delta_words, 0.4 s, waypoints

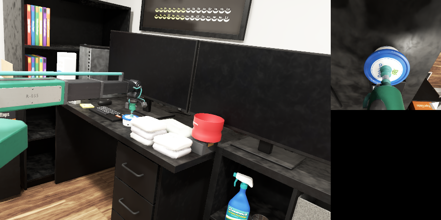R -143 458 1439, 0 100 0, -44 0 -90, 40. Camera 499, 3 26 97, 99 -12 0

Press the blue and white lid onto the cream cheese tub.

R left 1 up 21 near 2 tipaway 0
